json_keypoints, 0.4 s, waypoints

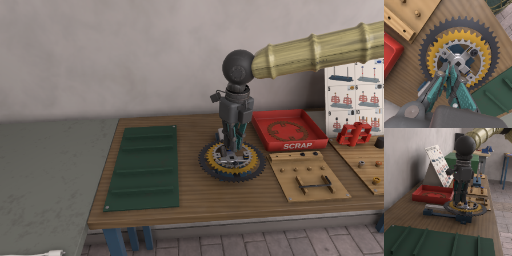R 703 -40 93, 1 1 -100, -27 96 0, 8. Camera 119 229 558, 81 -20 -55, -25 -97 -2
{"arm": {"points": [702.3, -40.6, 213.5, 707.0, -53.2, 93.4, 699.5, -26.6, 93.5]}}

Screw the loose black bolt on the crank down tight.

{"arm": {"points": [705.9, -27.7, 212.3, 700.8, -34.9, 92.2, 712.7, -18.9, 92.4]}}
